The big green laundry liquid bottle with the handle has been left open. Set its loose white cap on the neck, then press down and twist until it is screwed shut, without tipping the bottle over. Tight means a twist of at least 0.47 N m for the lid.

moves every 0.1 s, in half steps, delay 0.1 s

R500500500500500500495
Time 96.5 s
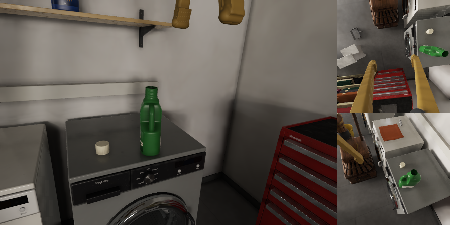C520 R517493354500600500454500589140

R489508509500492500500
R475520525500478500490
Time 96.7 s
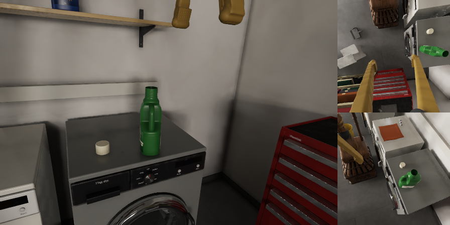C520 R516494355500600500451500587140

R457532543500462500500
R440546559500448500489
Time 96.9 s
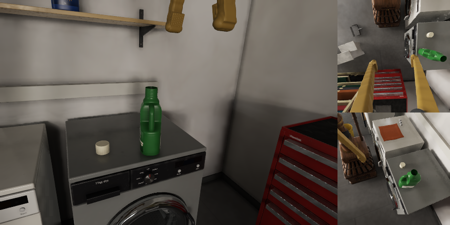C520 R511498360500600500440500580130

R431554568500442500500
R427556571502440502494
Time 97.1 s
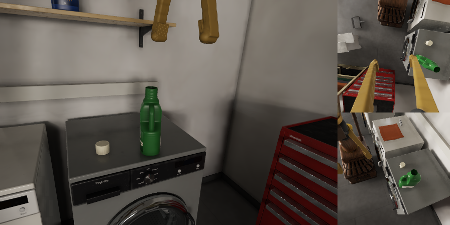C520 R504504367501600499423501564125

R427556571502438502500
R429556570502438502494
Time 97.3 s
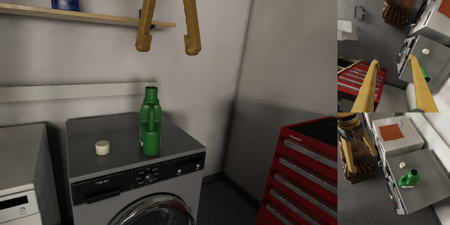C520 R495510375501600499410501544120

R429556570502438502500
R429556570502438502494
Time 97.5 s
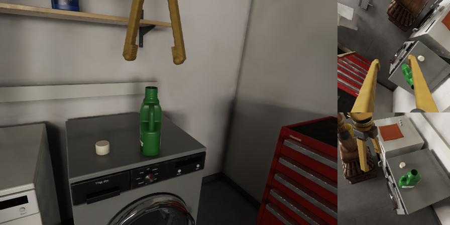C520 R488517383501600499402501521114

R427556571502440502500
R427556571502440504494
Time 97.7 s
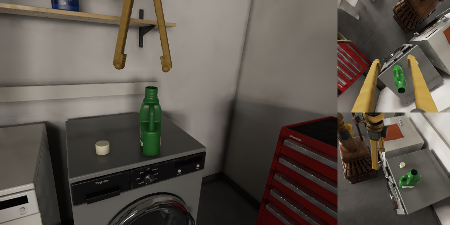C520 R480523391501600499400501498109

R429556570502438504500
R430556572504438502494
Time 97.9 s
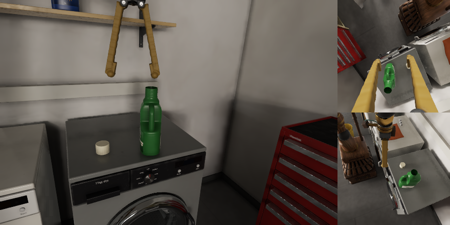C520 R472530399501600499404500474104

R429558570502440502500
R431560568502440504494
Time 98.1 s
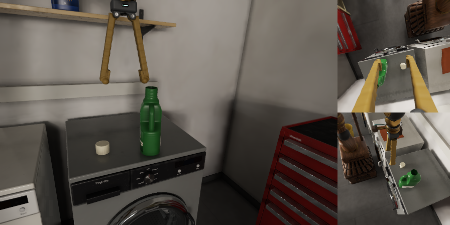C520 R464536407501600499412500452099

R433564568502438504500
R435570566502438502494
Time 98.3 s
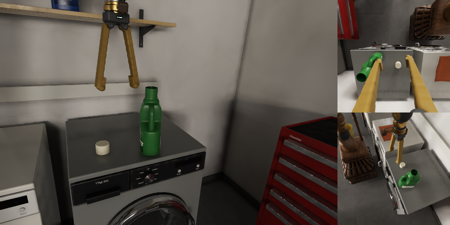C520 R456543415501600499426500432094

R438574561502440502500
R444580557502440504494
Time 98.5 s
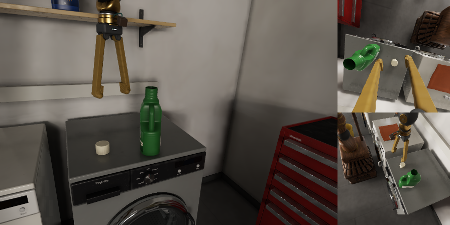C520 R449552422501600499444499417089

R450588552502438504500
R453594548504438502500
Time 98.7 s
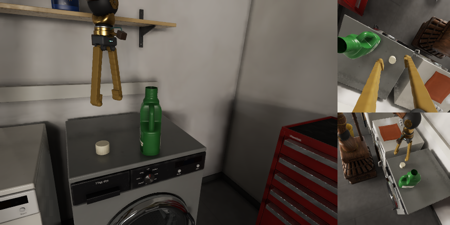C520 R444561428500600498466499406084

R460600539504440502500
R469604532502440502500
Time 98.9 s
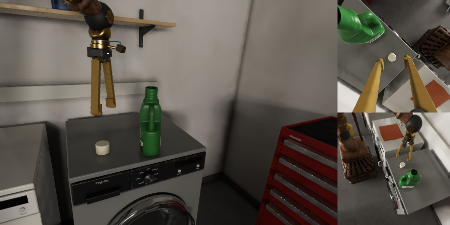C520 R439573432501600499489499401084

R479600525502442502500
R486592516502450502500
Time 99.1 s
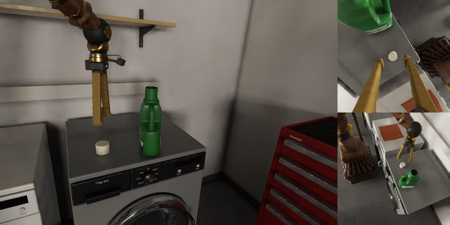C520 R436584435500600499512499401084

R493570507502462502500
R498548502502474500500
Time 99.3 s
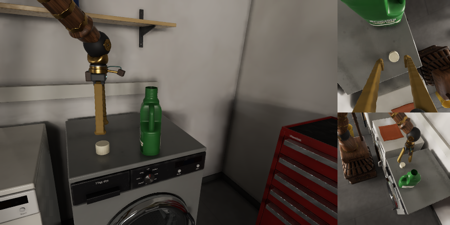C520 R435593436500600499527499404084

R500526500502484500500
R498512500
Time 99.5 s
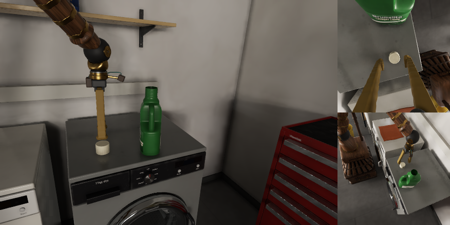C520 R435596436500600499534499406084

R500504500
hold
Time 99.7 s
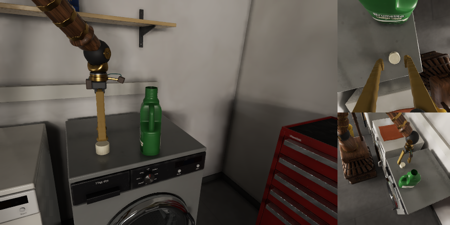C520 R435597436500600500534500406084

hold
R500500500
R500512498
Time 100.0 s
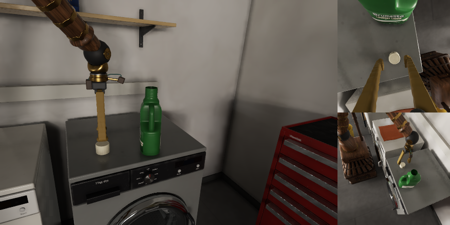C520 R435597436500600500534500406084

R500526498
R502542498
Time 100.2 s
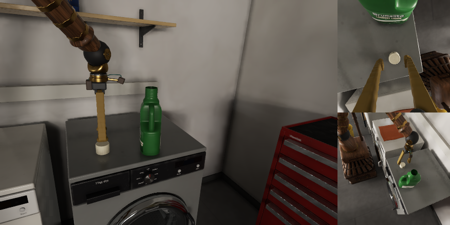C520 R435599436500600500534500406084

R502554498
R500552496
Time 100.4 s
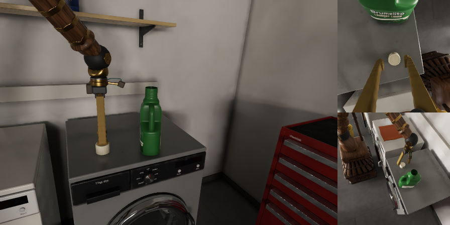C520 R435604436500600500534500406084

R500542498502498500500
R500530500
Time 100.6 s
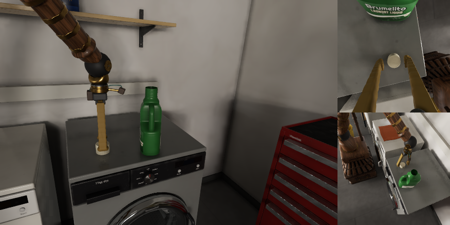C520 R435610436500600500534500406084

R500518500
R500508500
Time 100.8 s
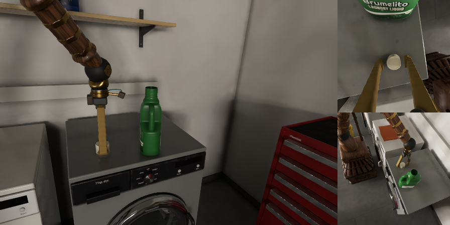C520 R435613436500600500535500406084

hold
hold
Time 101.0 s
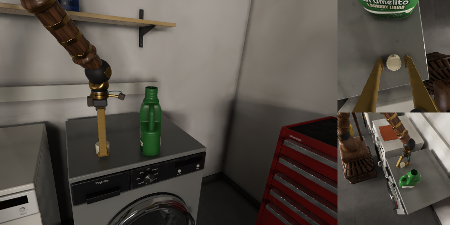C520 R435613436500600500535500406084

R500498500500500500460
R500498500500500500460
R500498500500500500460
R500500500
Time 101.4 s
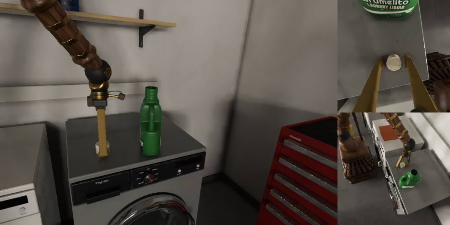C520 R435613436500600500535500406081

R500500500500500500460
R500500500500500500461
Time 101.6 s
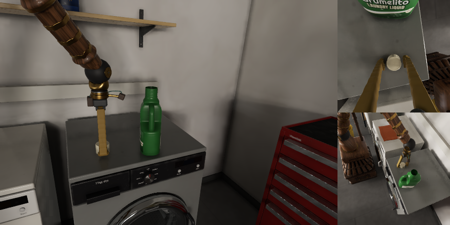C520 R435613436500600500535500406066

hold
hold
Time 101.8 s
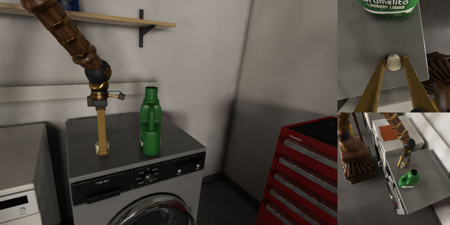C520 R435613436500600500535500406057

hold
hold
